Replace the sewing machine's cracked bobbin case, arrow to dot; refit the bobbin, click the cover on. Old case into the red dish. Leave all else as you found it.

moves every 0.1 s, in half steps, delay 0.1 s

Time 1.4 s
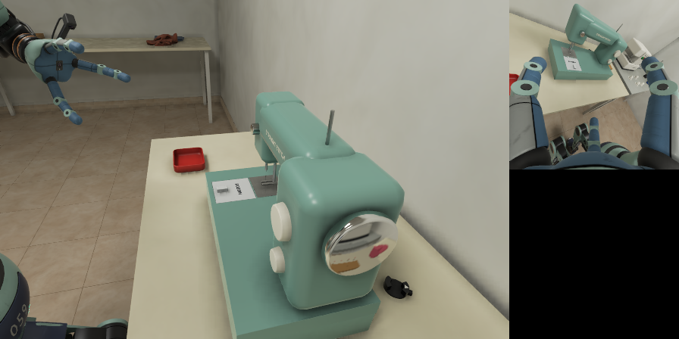C531 R420540395589529464465490407143t500418647i571541647m429541647e386467354

hold
B501498500
B505492500
B510484500
B514477500
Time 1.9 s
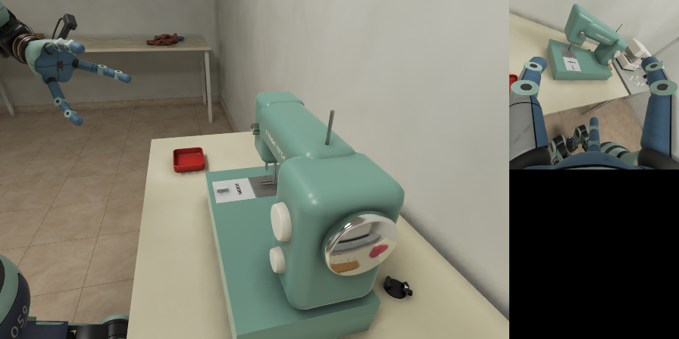C531 R421540394589529464465490407143t500418647i571541647m429541647e387467353

B517472500
B519469500
B519469500
B518471500
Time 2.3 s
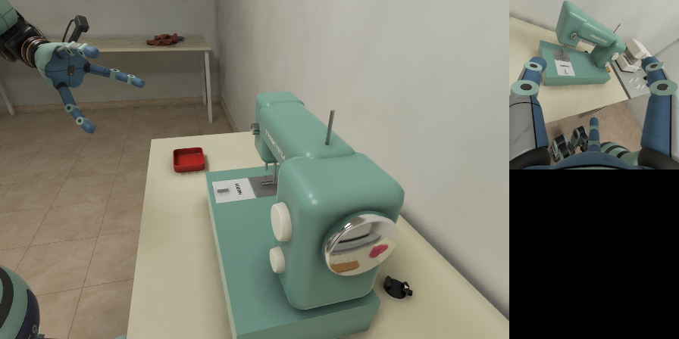C531 R433540384589529464465490407143t500418647i571541647m429541647e398467344

B515475500
B511481500
B506489500
hold
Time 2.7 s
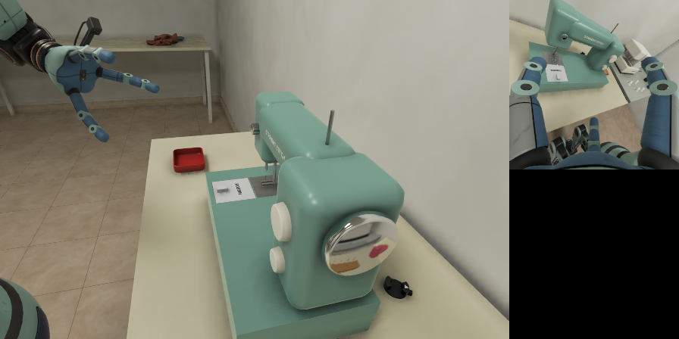C531 R442539376588529464465490407143t500418647i571541647m429541647e407467335

hold
hold
hold
hold
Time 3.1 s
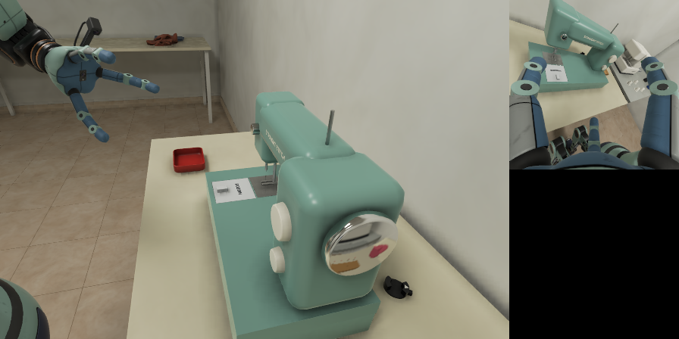C531 R442540376589529464465490407143t500418647i571541647m429541647e408467335

hold
R509512504498516501500t500502500i498499500m502499500
R518524508499534503500t500512500i490494500m510494500
R527538513499548503500i490494500m510494500
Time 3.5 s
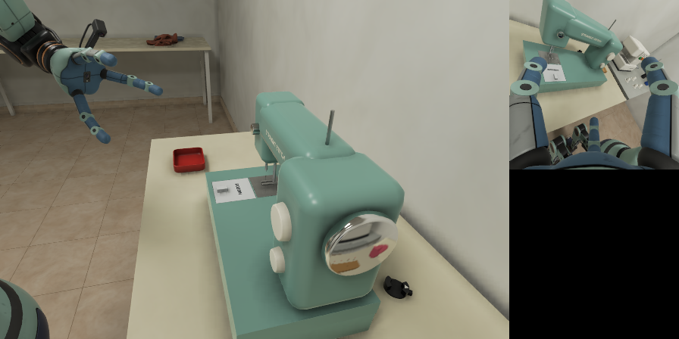C531 R443541376585529456457490410143t500420647i569540647m431540647e408467337

R535550511499556503500t500510499i491495499m509495499
R541560510502560504500t500507499i491495499m509495499
R546564505504562503500t500506500i490495500m510495500
R549566499507562501500t500506500i489494500m511494500
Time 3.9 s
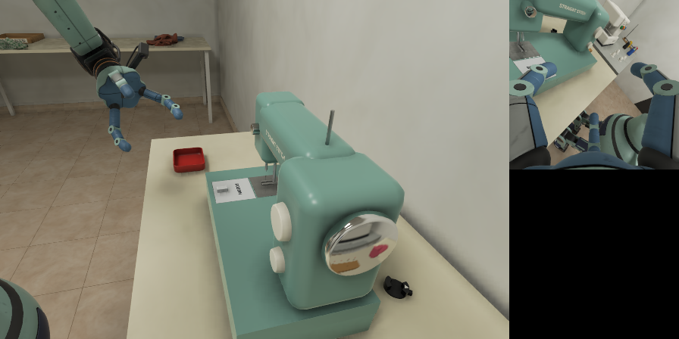C531 R450553378558532425424489436115t500434646i556532646m444532646e414477354

R552568495512562498500t500506500i489494500m511494500
R552562491520558494500t500507500i490494500m510494500
R553556485525556491500t500508500i490494500m510494500
R550546483530552484500t500508500i490494500m510494500
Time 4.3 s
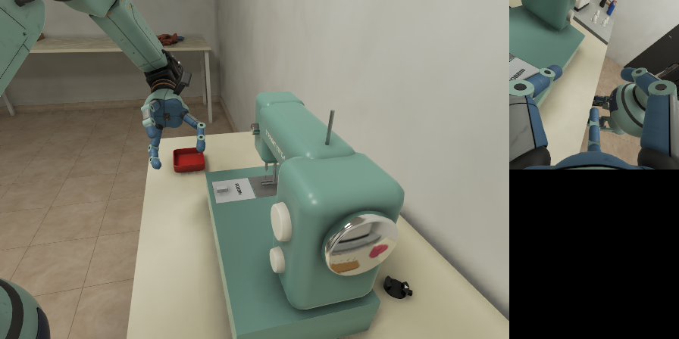C531 R460567376520540411403496476091t500441646i544525647m456525647e428489364

R547534482533546478500t500509500i490494500m510494500
R539518484538540473500t500509500i490494500m510494500
R531504486540536469500t500511500i490494500m510494500
R523490488541532467500t500512500i490494500m510494500
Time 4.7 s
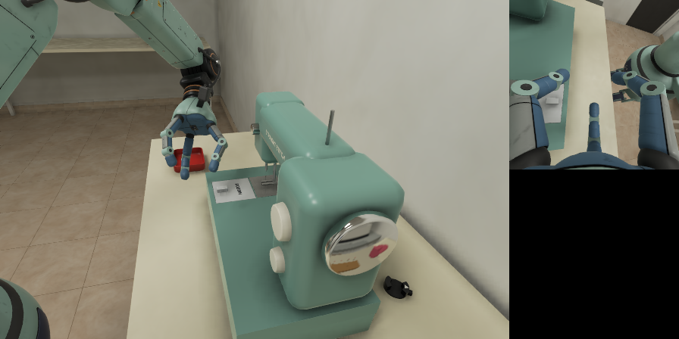C531 R469574373499561421402514513066t500452646i532519647m468519647e437489358

R516480492544528463500t500512500i490494500m510494500
R505472493546526462500t500512500i489494500m511494500
R497466495546524462500t500512500i495497500m505497500
R490464494546522464500t500512500i495497500m505497500
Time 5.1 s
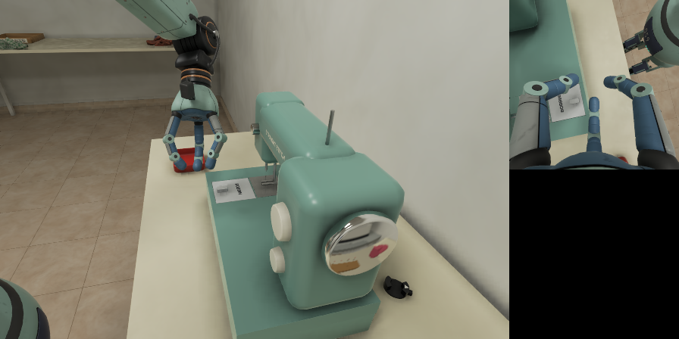C531 R472570371504584445414531541037t500467647i520512647m480512647e432477342

R484462495549520465500t500512500
R475462495551520468500t500503499i493496498m507496498
R469464496552522470500t500504500i499499500m501499500
R463470495553526476500t500504498i494496497m506497497
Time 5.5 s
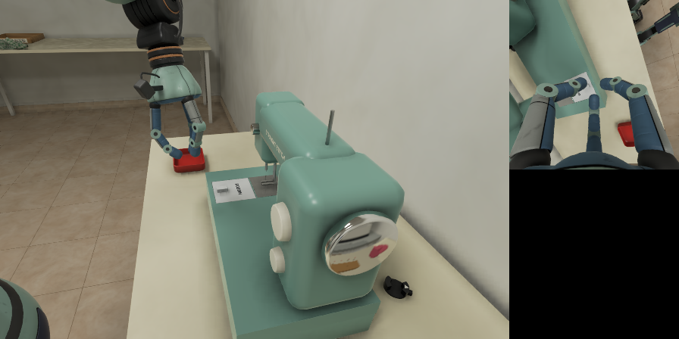C531 R469562371521595478431531565022t500478646i515509646m485509646e419465321

R463476495553528481500t500511496i489493494m511493494
R469484496550532487500t500501501i502501501m498501501
R474490498546538493500
R485500501541546501500
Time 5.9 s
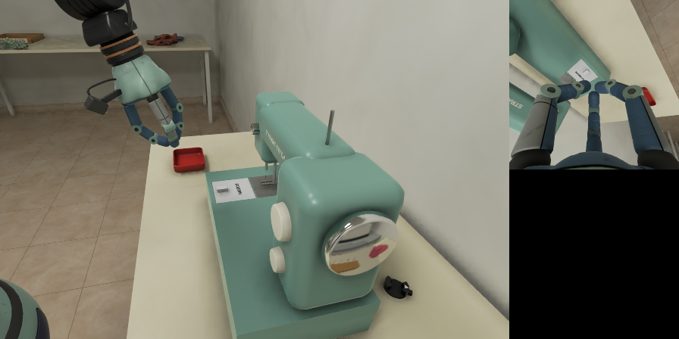C531 R462558371533594508452509587012t500484645i511506644m489506644e405462299

R497508504534552509500
R514516506525556514500t500499500
R524520507519558515500
R531524506514560518500
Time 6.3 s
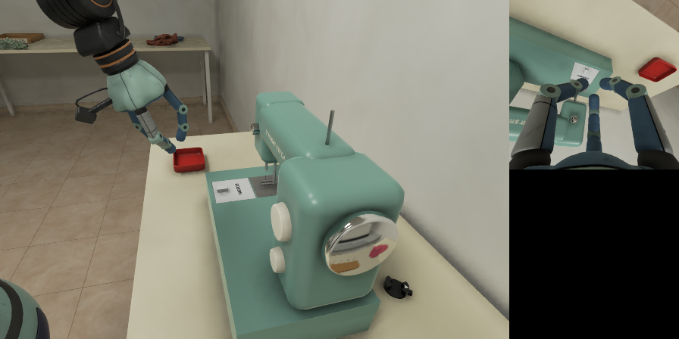C531 R462560373532593517490485598022t500481647i516509647m484509647e401462294

R535530506510560519500
R540534506506560520500
R541536505503558519500
R540538503503560519500
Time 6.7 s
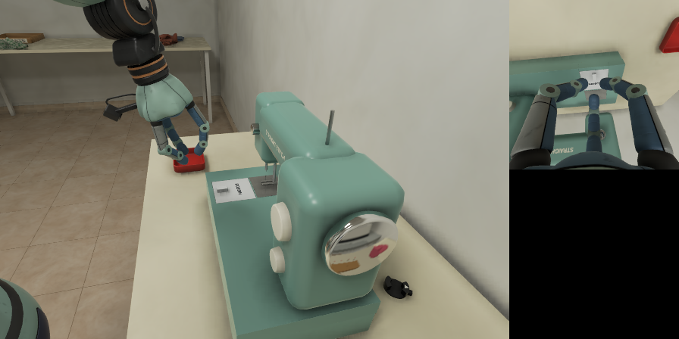C531 R470567374525596510537481591022t500481647i516509647m484509647e408462306

R539540504500560518500
R535542506499560519500
R533542507499558519500
R528538510500560518500
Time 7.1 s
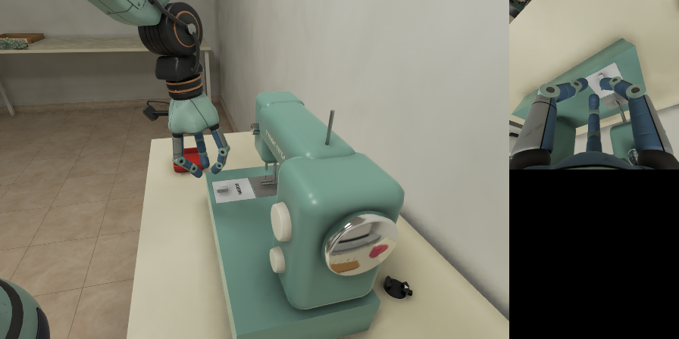C531 R478576375513599501576489565022t500481647i516509647m484509647e419465318

R522532511502556517500
R513522511502548512500
R506514511503538510500
R501506506503520505500
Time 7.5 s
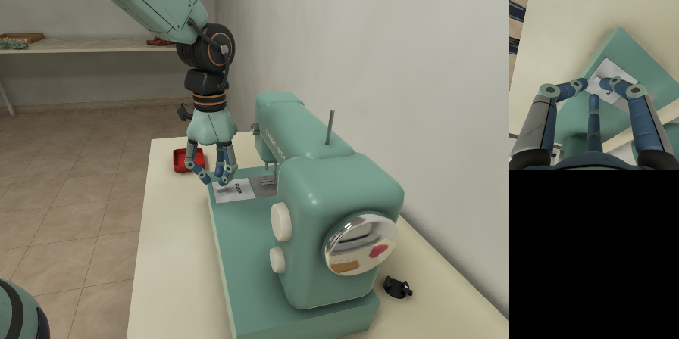C531 R481582377501600499595499530022t500481647i516509647m483509647e429470326

hold
hold
R506512503
R512522505
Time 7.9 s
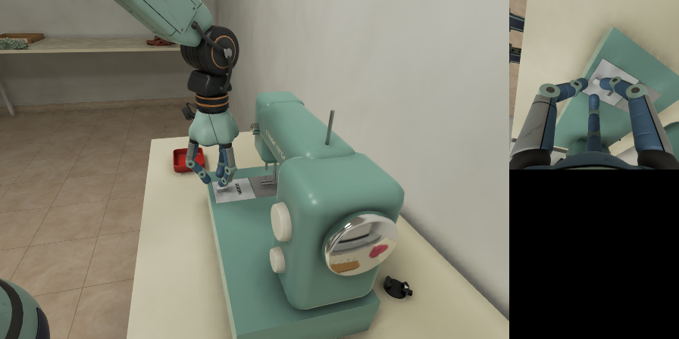C531 R481583378500600500597500525022t500481647i516509647m483509647e430470327

R511526503
R503522501
R499516498
R500510500
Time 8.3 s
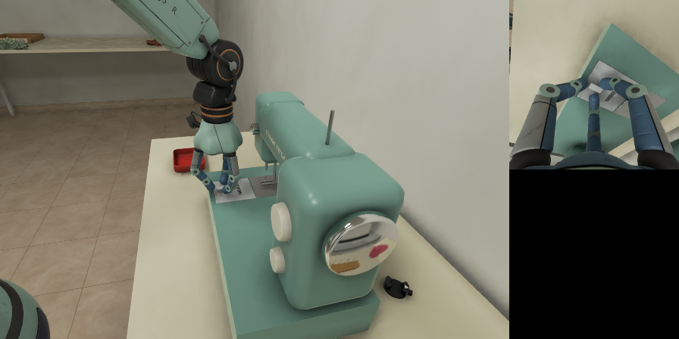C531 R483588378500600500597500525022t500481647i516509647m483509647e433472330

R500506500
hold
hold
Rt500505500i495498500m505497500
R500502500
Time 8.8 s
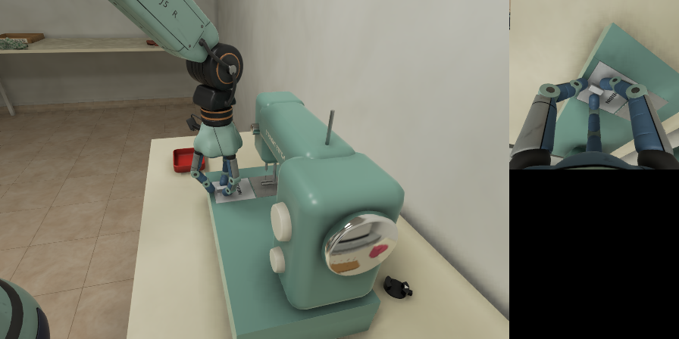C531 R483589378500600500597500525022t500481647i516509647m484509647e434473330

Rt500505500i495497500
Rt500506500i495497500m505497500
Rt500502499i498499499m502499499
R500504500t500509495i489493493m512494493
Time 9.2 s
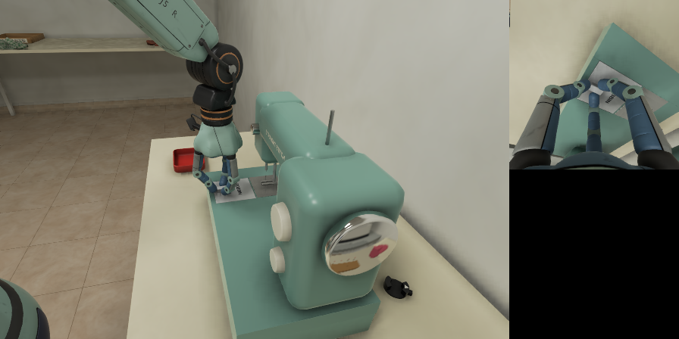C531 R483589378500600500597500525014t500485647i513508648m487507647e434473330

Rt500516490i479488485m521488485
Rt500521487i474485480m526485480
Ri475486482m525486482
hold
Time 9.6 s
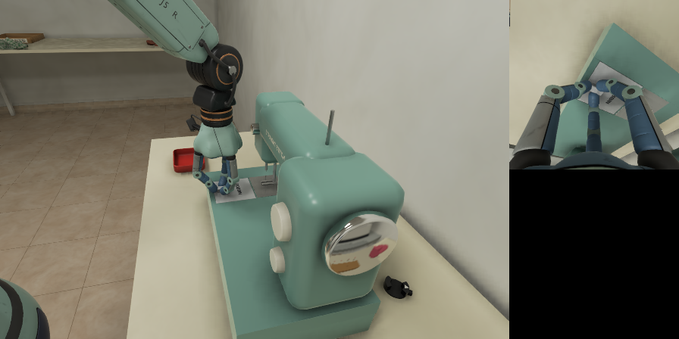C531 R483589378500600500597500525009t500488646i511506646m489505646e434473330

Rt500519489
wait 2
R501498502
R501494502
R500486500
R502478499
R503480489
R506486474
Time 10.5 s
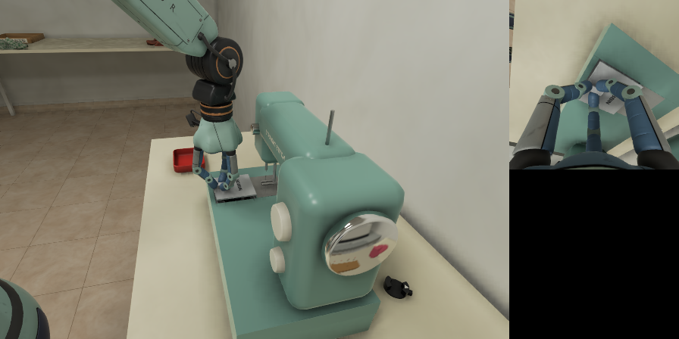C531 R483586378500600500597500525009t500488646i511506646m489506646e433472329

R514492450
R519496426
R524502417
R523506420
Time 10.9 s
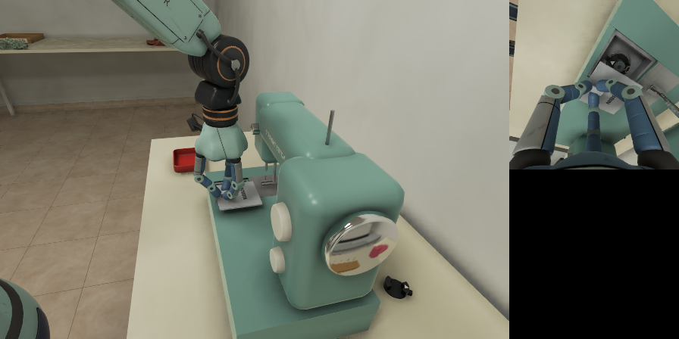C531 R487584365500600501597500525009t500488646i511506646m489506646e431470324

R516512441
R510514463
R505514484i475488483m525488483
R501512497t500515492i481491488m520490488
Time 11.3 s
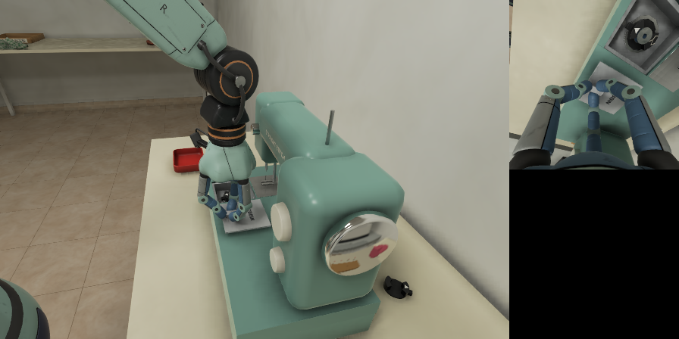C531 R490587354500600501597500525009t500488646i511506646m489506646e431469321

Rt500505498i493496497m507496497
R500502500t500499500i501500500m499500500
Rt500497500i503501500m497501500
Rt500496499i503502499m497502499
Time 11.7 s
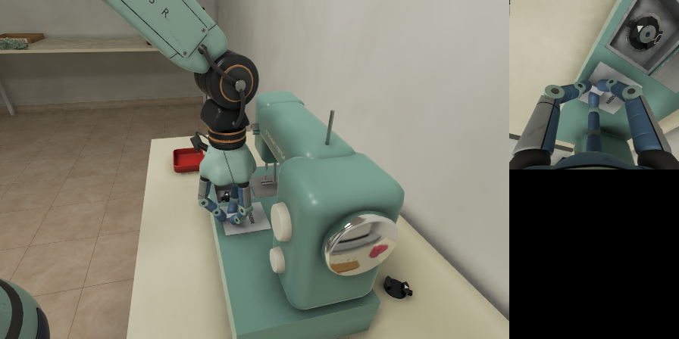C531 R490588354500600500597500525012t500486646i512507646m488506646e432470321

Rm498501500
Rt500499500m498501500
hold
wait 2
R500482500t500496500i504502501m494504501
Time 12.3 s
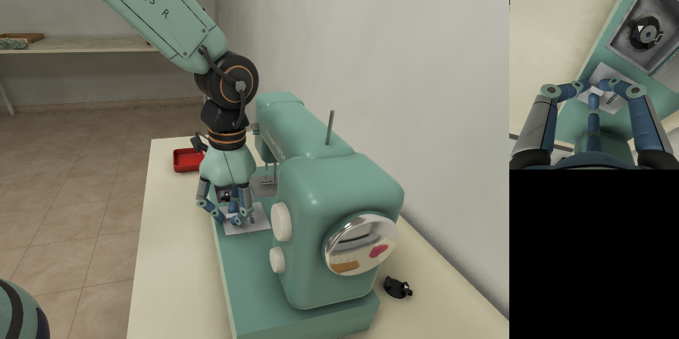C531 R490588354500600500597500525017t500484646i515508645m486507645e432470321

R499466503499496498500t500495501m493505502
R499468512499482494500m496503501
R501480522499466489500i502501501
R500494530500452487500t500499500m501500500
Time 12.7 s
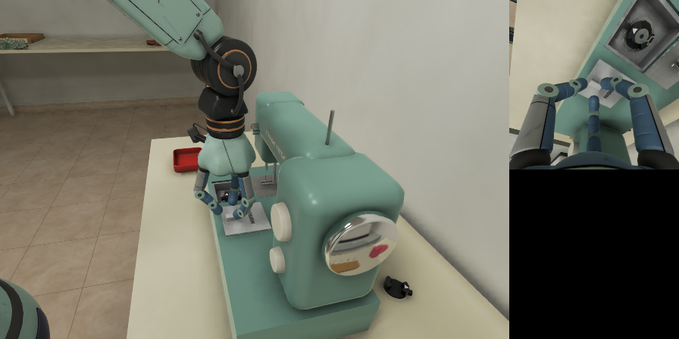C531 R490583355502600500595498531027t500479646i518510646m480511647e428468320

R500504534499446485500i501501500
R499510537500442484500
R499510537500442484500
R499508537500444482500
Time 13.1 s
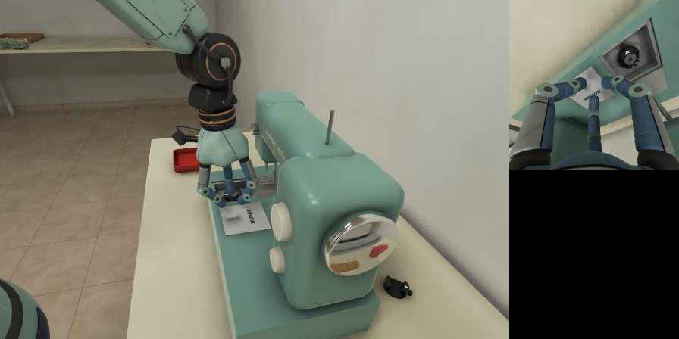C531 R490583362512599502575489565028t500479646i519511646m481511647e426468320

R499508537500444482500
R500506538500444482500
R499508537497444481500
R499508537497444481500
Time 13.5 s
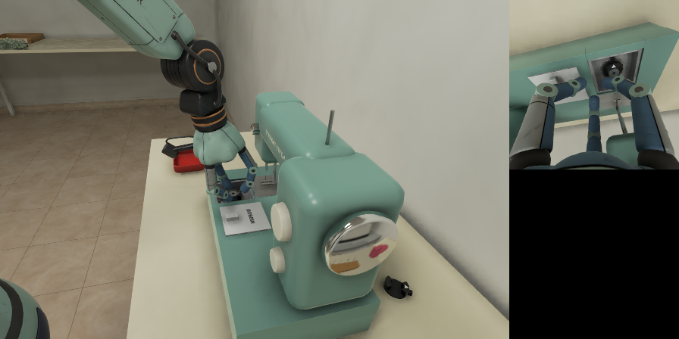C531 R491585371523597510539482590028t500478646i519511646m481511647e426467321

R498508535498448483500
R497506529499456485500
R499504523501466488500
R499502512499482494500
